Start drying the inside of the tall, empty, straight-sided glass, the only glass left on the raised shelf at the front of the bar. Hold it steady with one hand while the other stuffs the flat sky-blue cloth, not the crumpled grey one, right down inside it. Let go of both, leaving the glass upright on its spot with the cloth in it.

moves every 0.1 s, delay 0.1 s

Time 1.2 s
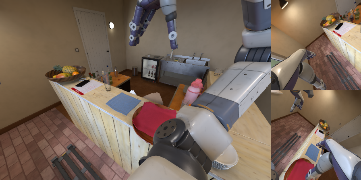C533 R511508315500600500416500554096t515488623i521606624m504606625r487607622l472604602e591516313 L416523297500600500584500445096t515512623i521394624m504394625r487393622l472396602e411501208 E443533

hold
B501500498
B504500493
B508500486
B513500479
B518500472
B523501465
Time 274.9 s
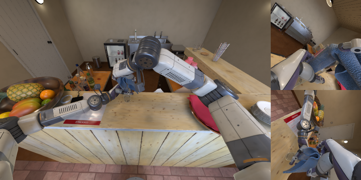C542 R487569344505583555400500509056t515498625i515594625m506543574r490540566l478539560e581565312 L493597357600507507507500400036t516496627i521442625m504449624r488443621l472427610e382586282 E502542

Rt500504500i500495500
Rt500505500i500494500
Ri500495500
Rt500504500i500495500
Rt500504500i500495500
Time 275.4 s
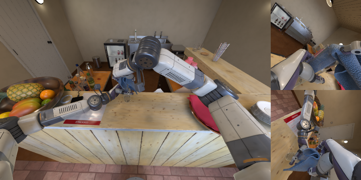C542 R487569344505583556400500509045t515504624i515586625m506543574r490540566l478539560e581565312 L493597357600507507507500400036t516496627i521442625m504449624r488443621l472427610e382586282 E502542

Rt500504500i500495500
Rt500504500i500495500
Rt500504500i500495500
Rt500504500i500495500
Rt500504500i500495500
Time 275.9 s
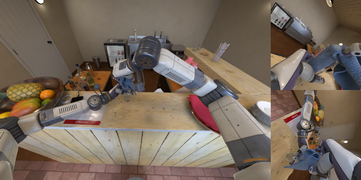C542 R487569344505583556400500509037t515509624i515579625m506543574r490540566l478539560e581565312 L493597357600507507507500400036t516496627i521442625m504449624r488443621l472427610e382586282 E502542

Rt500504500i500495500
Rt500504500i500495500
Rt500504500i500495500
Rt500505500i500495500
Rt500505500i500494500
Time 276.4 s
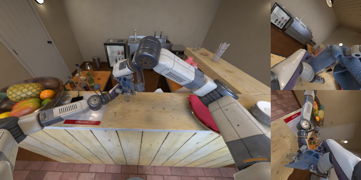C542 R487569344505583556400500509028t515515624i515573626m506543574r490540566l478539560e581565312 L493597357600507507507500400036t516496627i521442625m504449624r488443621l472427610e382586282 E502542

Rt500505500i500494500 Lt498491500m501500500r500501500
Rt500505500i500494500
Rt500505500i500493500
Rt500506500i500492500 Lt499492500i499510497m500503499r500502499
Rt500506499i501491499
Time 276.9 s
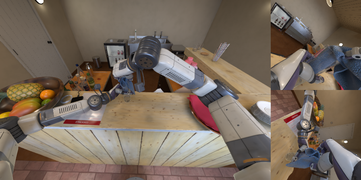C542 R487569344505583556400500509020t515520625i515567626m506543574r490540566l478539560e581565312 L493597357600507507507500400033t515494626i521443625m505449624r488443621l472427610e382586282 E502542

Rt500506500i501490499
Rt500506500i501490499
Rt500506500i500496499
Rt500508499
Rt500505499i501493498
